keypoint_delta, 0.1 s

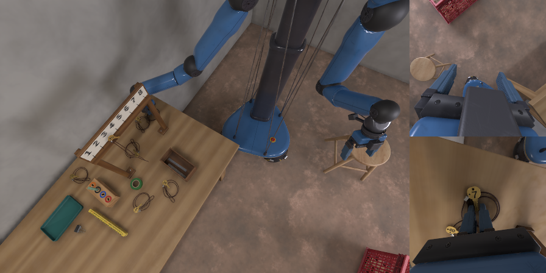R -412 1088 598, 0 100 0, 98 0 -18, 13. L 554 846 239, 5 92 -38, -99 0 -13, 94. Base. Camera 1102, -7 93 37, 100 8 0

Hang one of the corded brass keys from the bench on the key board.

R501501500512501498487501502 L500500500 B500500500
